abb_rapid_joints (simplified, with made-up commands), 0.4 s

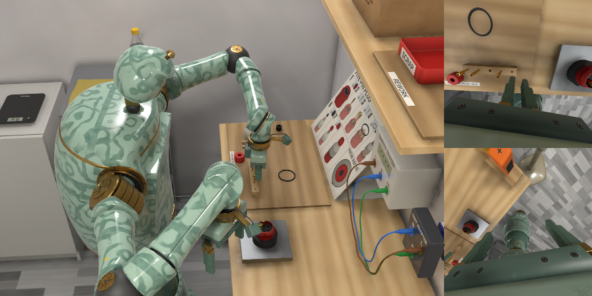R joints 135 77 -97 128 -117 137 -147, 334 -334 312, 0 0 -100, -50 -87 0, 110. L joints 103 40 -104 119 117 -94 104, 412 147 114, -1 0 -100, -6 -100 0, 14. Torso joints 306. Base. Camera 386 -1090 1216, -6 78 -63, 100 6 -2
T_ROB_R: MoveAbsJ [135.3,76.8,-96.6,127.8,-116.7,137.3,-147.5], v10, fine, tool0;
T_ROB_R: g_MoveTo 110.0;
T_ROB_L: MoveAbsJ [103.4,39.6,-104.0,118.8,116.8,-94.1,103.6], v10, fine, tool0;
T_ROB_L: g_MoveTo 14.0;
Set_torso [305.6];
Set_base [0.0,0.0,0.0];

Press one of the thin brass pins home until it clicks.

T_ROB_R: MoveAbsJ [135.2,76.8,-96.5,127.8,-116.7,137.3,-147.4], v10, fine, tool0;
T_ROB_L: MoveAbsJ [106.2,23.0,-104.9,109.4,120.4,-91.1,122.8], v300, fine, tool0;
Set_base [-0.1,0.0,0.0];
